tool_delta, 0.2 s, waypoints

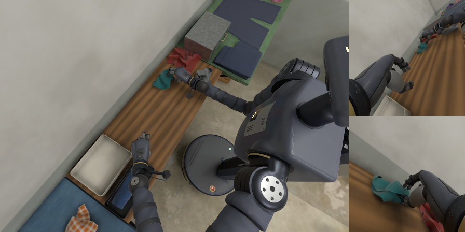R 29 828 615, -62 67 41, -56 -74 37, 22, tips 16 30 123, 23 66 125, 6 66 125, -10 41 65, -21 39 58. L -84 743 167, -3 88 47, 6 47 -88, 35, tips 14 -22 124, 24 -72 125, 7 -72 125, -10 -40 66, -21 -39 60. Base. Camera 876, 6 92 38, 100 -7 0

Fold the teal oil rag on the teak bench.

R499499497500499501496t499501501i500496500m500496501r500500501l500499502 L500500500500500500501t500499500i500501500m500500500r500500499l500500500
